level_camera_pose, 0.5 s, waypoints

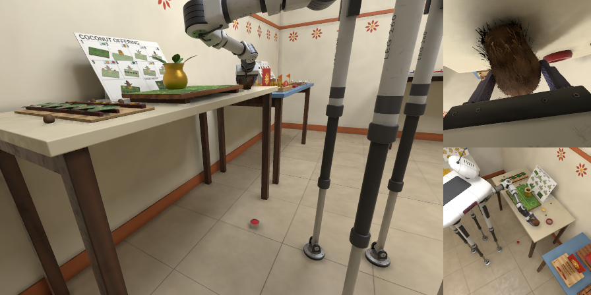R 134 43 1237, 2 56 83, -100 0 2, 83. Base. Camera 866, -2 33 94, 100 5 0
R534511559502556583400500502083 B500500500

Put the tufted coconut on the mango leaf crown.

R533502559497561579400501496068
